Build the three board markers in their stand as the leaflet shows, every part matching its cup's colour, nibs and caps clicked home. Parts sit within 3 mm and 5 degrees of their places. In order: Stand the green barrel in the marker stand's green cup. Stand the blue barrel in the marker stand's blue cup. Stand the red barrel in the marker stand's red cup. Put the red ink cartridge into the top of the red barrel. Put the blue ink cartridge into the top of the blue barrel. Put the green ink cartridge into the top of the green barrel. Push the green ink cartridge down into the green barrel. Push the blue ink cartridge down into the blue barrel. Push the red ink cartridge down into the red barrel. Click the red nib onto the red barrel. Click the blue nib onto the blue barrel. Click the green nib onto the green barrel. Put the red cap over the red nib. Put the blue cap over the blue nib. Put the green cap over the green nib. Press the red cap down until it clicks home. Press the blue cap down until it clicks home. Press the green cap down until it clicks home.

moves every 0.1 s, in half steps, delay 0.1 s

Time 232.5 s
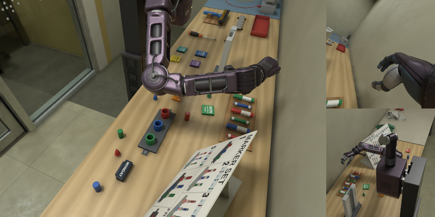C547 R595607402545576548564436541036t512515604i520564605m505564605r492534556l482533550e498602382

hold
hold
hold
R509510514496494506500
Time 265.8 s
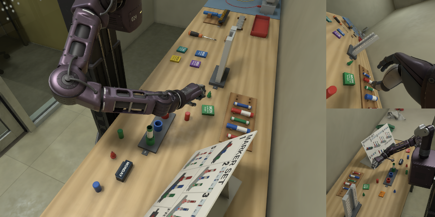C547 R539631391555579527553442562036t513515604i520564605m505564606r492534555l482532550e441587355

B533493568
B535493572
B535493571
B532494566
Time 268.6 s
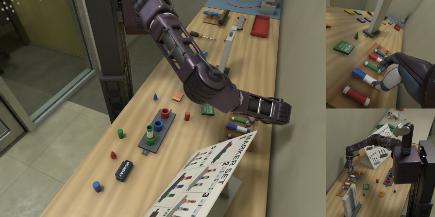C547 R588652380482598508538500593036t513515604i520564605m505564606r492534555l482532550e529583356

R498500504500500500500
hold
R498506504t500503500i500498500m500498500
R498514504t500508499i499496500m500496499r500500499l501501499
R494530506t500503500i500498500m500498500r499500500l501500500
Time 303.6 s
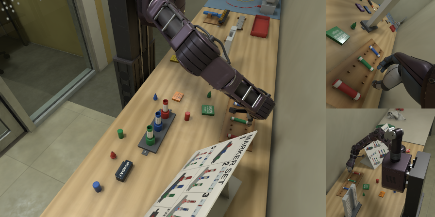C547 R587649377511599499539497592032t512517604i520561605m505561605r491534555l482532550e524565362

R474520465493498532500
R485510485495498516500
R494504496498500506500
hold
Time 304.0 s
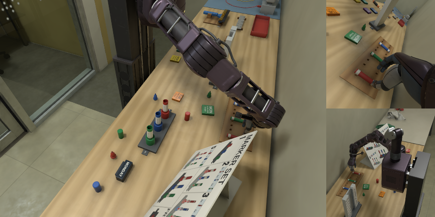C547 R583652370492600495537508593032t512517604i520561605m505561605r491534555l482532550e529569365

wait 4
R498498504
hold
R498498504
hold
hold
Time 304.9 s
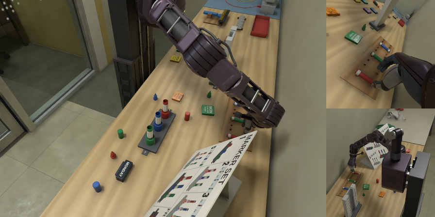C547 R583652370491600495537508592032t512517604i520561605m505561605r491534555l482532550e529569365

hold
R498510502t500503500i500498500m500499500
R496522502t501507499i500496499m500497499r500500499l500501499
R496540502t500502500i500499500m500499500r501500500l500500501
R496550500t500506499i500497499m500497499r500500499l500500499
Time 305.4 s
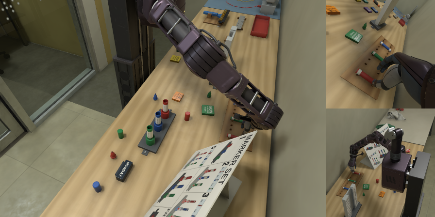C547 R582655370491600495537508592026t513521604i520559605m505560605r492534555l482533549e529570366

R496552500t500501500i500499500m500499500r500500501l500500501
R496544500t500505499i500497499m500497499r500500499l500500499
R496530500t500502501i500497501m500496501r500500501l500500501
R498516502
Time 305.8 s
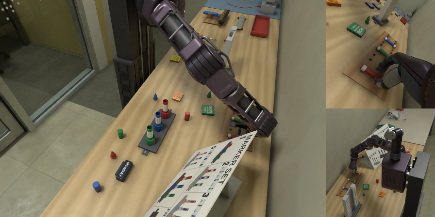C547 R582664370491599495537508593020t513524604i520557605m505557604r492534555l482533549e531578369

R498506502t500501501i500497501m500497501
Rt500504500i500494500m500495500
Rt500505500i500494500m500495500
Rt499500500i500494500m500495500
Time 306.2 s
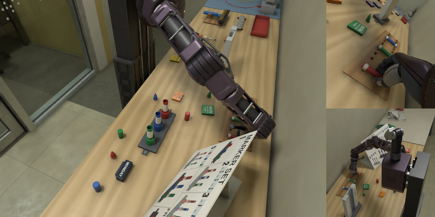C547 R582666370491600495537508592014t513526605i520552606m505552605r492534556l482533550e532580370

Rt500503499i500498499m500499499
R500496502t501508497i499497498m500498498r500500499l500500499
R500492502t501514496i499496498m500497498r500500497l501500498
R502480502500498498500t501514496i499494498m500495498
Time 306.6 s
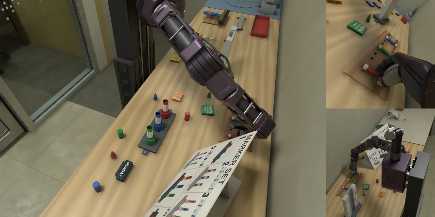C547 R582665370491599495537508592012t513526604i520551605m505551605r492534555l482533550e532579370

R502466506498498496500l501500498
R513454511495500488500t501512496i499493498r500500498l501500498
R525448521493500474500r500500498
R539448532490500460500r500500498l500500498
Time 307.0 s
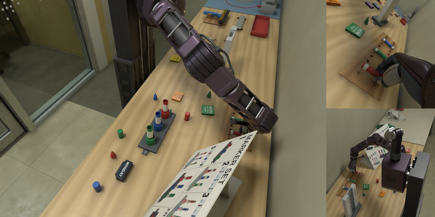C547 R584659371497600493537508593011t513528604i520551605m505551605r492534552l483533547e530574367

R554452542488500446500
R562456547487500440500r500500498l500500498
R560462545487500440500
R550470538490500450500
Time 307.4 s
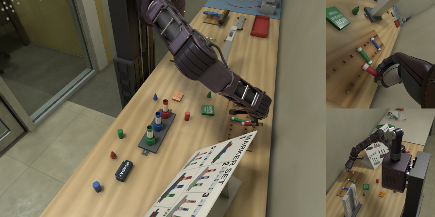C547 R595650378530594485539502592011t513528604i520551606m505551605r492533550l482533545e523569362

R535478528492500464500r500501498l500501499
R521486517495500478500
hold
R502498504
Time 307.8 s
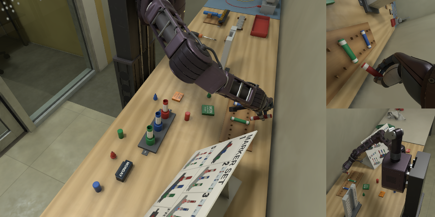C547 R602646383550585481539498592011t513528604i520551606m505551605r492534548l482534544e520570362

hold
Rr499501499l500501499
B499500499
B495503492
B488507478
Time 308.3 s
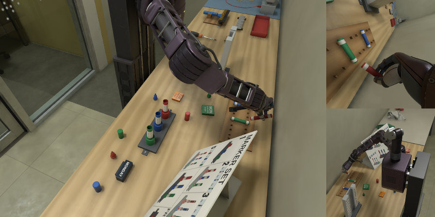C547 R602646382550584481539498592011t513528604i520551606m505551605r491535548l482535543e519571362

B480512461
B473517446
B467521436
B463524429
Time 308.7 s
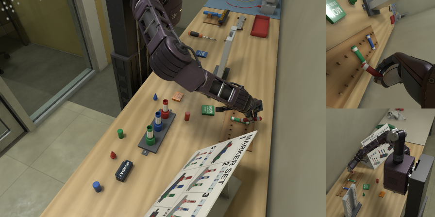C547 R587646379548584476548498588011t513528604i520551606m505551605r491535547l482535543e503570366

B463524429
B464524429
B468521436
B472518445
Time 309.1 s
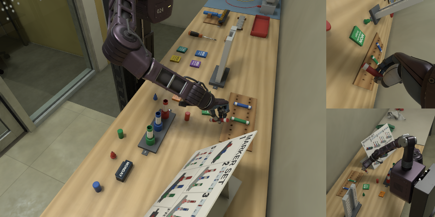C547 R555646378542584466565498576011t513528604i520551606m505551605r491535547l482535543e470571382

Rt502512496r500501499 B479513459
B487508475
R504502498
hold
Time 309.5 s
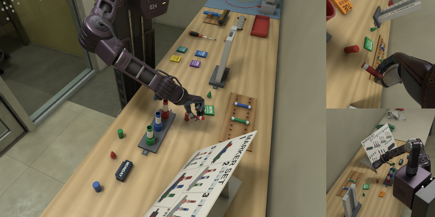C547 R536646380538584461574498567011t513528604i520551606m505551605r491536547l482535543e452571395

hold
hold
hold
R496492506494502496500
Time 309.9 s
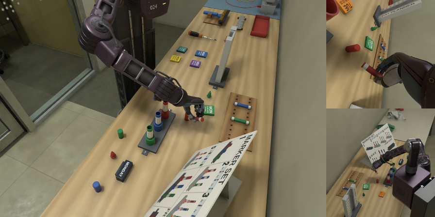C547 R536646379537584462574498567011t513528604i520551606m505551605r491536547l482535543e452571395

R494488508488504491500
R488480511477506483500
R483474515469508475500
R477468519463510470500
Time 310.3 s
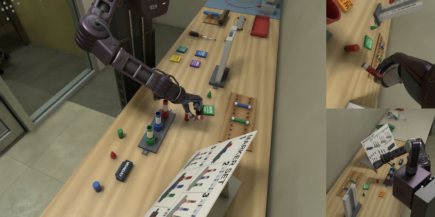C547 R535644380541579455575499566011t513528604i520551606m505551605r491536547l482535543e449570396

R471466523459512468500
R457464534456512466500
R440466545456510466500
R421466560455506468500e415518536
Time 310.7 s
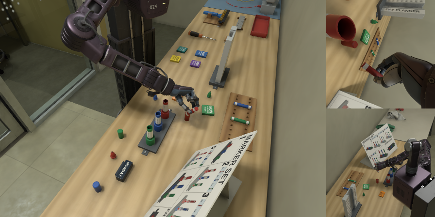C547 R530637383551555433580499560011t513528604i520551606m505551605r491536547l482535543e437571398

R409468568455504468500e422510537
R411472572457502470500
R419480564463502474500
R442492547473502481500
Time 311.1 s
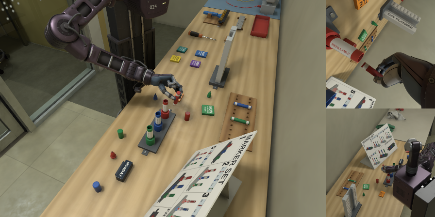C547 R514630394556522420582500557011t513528604i520551606m505551605r491536547l482535543e422574405

R463500530483502487500
R485504515492500494500
R496502506496500498500
hold
